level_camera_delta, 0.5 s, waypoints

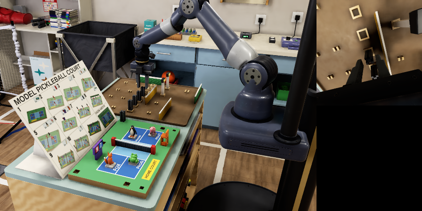R -72 584 1404, 1 100 0, 95 -1 -31, 32. Base. Camera 656, 1 44 90, 100 -1 0

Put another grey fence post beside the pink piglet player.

R501519500
